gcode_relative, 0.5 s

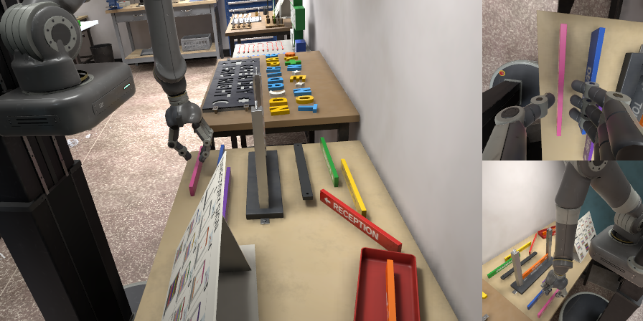R 229 306 78, 11 1 -99, 99 13 11, 27, tips 0 -26 175, 30 24 178, 0 24 178, -30 25 178. Base. Camera 607 -716 623, -19 86 -48, 98 17 -9

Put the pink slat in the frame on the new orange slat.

G91 G1 X0.0 Y0.3 Z-45.4 A0.0 B0.0 C0.0 S14.6
M100 (thumb) 0.0 12.3 -3.9
M100 (index) 0.0 -6.4 -2.0
M100 (middle) 0.0 -5.7 -2.0
M100 (ring) 0.0 -6.6 -2.0
